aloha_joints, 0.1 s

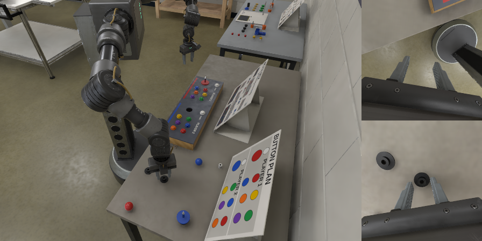R joints 84 89 -133 93 -41 -2 -9, 248 -653 32, 0 0 -100, 98 19 0, 38. L joints 86 26 -112 120 -71 -15 126, 402 180 117, 0 0 -100, -84 -54 0, 52. Torso joints 882. Base. Camera 317 -1189 907, 1 71 -70, 100 -3 -1
[1.503, 0.447, -1.959, 2.102, -1.238, -0.262, 2.190, 0.47, 1.462, 1.560, -2.314, 1.621, -0.721, -0.039, -0.151, 0.34, 0.882, 0.000, 0.000, 0.000]

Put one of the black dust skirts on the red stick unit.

[1.505, 0.447, -1.959, 2.105, -1.239, -0.262, 2.192, 0.47, 1.421, 1.531, -2.332, 1.602, -0.660, -0.031, -0.138, 0.34, 0.882, 0.000, 0.000, 0.000]
